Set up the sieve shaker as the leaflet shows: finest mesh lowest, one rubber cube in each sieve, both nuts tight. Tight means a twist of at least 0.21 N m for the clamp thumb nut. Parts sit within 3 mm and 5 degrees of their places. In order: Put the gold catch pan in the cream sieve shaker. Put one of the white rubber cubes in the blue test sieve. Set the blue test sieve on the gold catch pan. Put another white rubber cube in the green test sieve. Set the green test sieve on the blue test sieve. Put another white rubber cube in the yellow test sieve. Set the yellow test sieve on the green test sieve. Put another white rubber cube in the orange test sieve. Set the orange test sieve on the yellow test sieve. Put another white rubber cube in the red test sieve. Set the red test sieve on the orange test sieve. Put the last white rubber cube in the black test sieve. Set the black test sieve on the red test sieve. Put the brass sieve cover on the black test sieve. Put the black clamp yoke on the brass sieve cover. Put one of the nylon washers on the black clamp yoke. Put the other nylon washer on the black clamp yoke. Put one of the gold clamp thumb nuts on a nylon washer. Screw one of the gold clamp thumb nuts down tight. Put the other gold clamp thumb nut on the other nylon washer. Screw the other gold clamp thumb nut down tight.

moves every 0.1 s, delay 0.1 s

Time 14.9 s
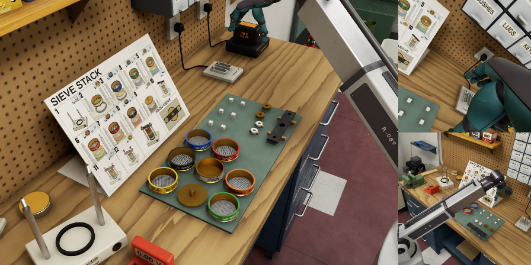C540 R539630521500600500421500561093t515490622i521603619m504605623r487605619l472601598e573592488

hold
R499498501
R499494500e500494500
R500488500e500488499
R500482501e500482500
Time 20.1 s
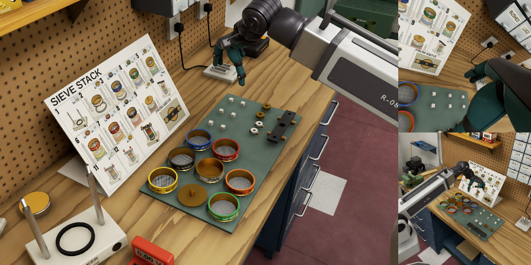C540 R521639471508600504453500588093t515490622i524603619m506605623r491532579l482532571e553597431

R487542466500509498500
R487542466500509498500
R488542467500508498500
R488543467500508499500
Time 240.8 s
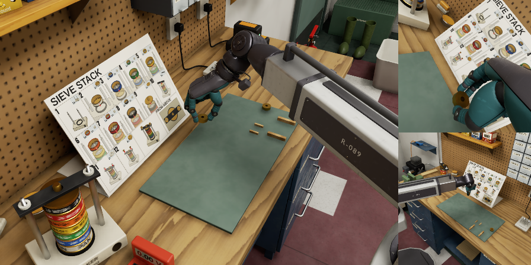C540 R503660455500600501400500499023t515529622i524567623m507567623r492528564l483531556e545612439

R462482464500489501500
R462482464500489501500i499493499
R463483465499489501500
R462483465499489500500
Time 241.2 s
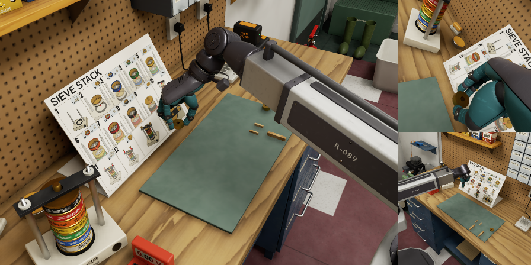C540 R485651438500600501402500482023t515529621i524567623m507567623r492528564l483531556e527605428

R462483464499489500500
R462482464499490501500
R463482464499490501500
R463482464500489500500
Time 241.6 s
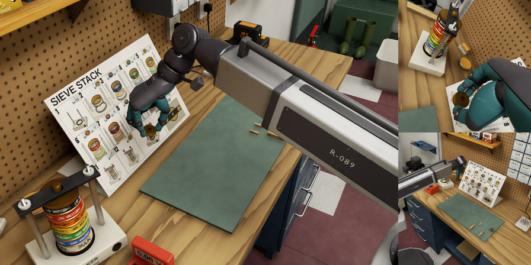C540 R469644423500600500406500467023t515529621i524567623m507567623r492528564l483531556e512599419

R463483465500489500500
R462483465499489501500
R462483464499490501500
R461485464499490501500
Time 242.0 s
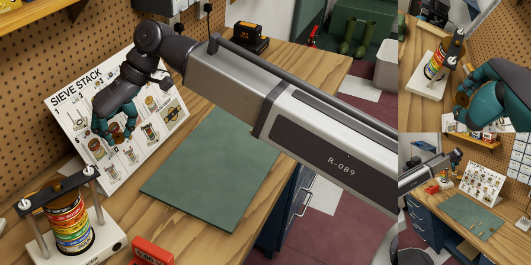C540 R453637408500600501412501452023t515529621i524567623m507567623r492528564l483531556e495592410

R461487464499489500500
R461489464499489500500
R462491463500489501500t502512496
R461494462500489501500
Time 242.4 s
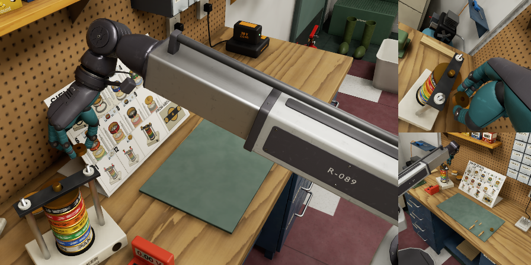C540 R437632392501600501421501439023t515529621i524567623m507567623r492528564l483531556e477588400

R461495462499488501500
R462497464499489500500
R464498466499490501500
R473505475499493501500
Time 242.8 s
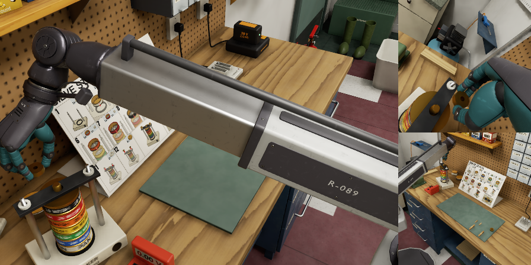C540 R420631376501600500432501427023t515529621i524567623m507567623r492528564l483531556e459586390

R485510486499496501500
R494509496500498501500
hold
R501500501
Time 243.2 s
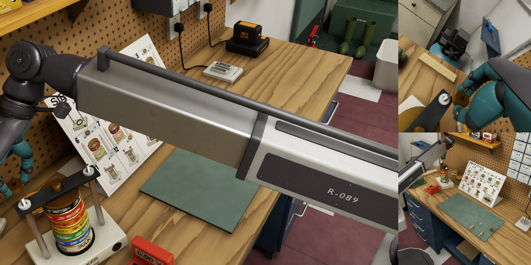C540 R416634372500600500435500424023t515529621i524567623m507567623r492528564l483531556e454589387

hold
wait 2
R501499502
R502499502
hold
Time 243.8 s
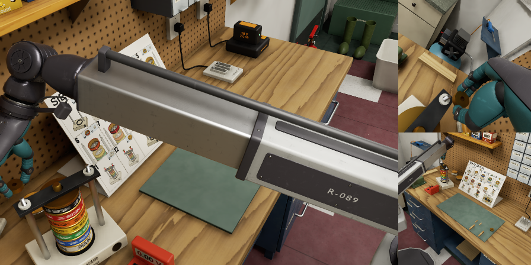C540 R416634372500600500435500424023t515529621i524567623m507567623r492528564l483531556e454589387

hold
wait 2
R502500499499500499500
R503501497
R504501497498500499500
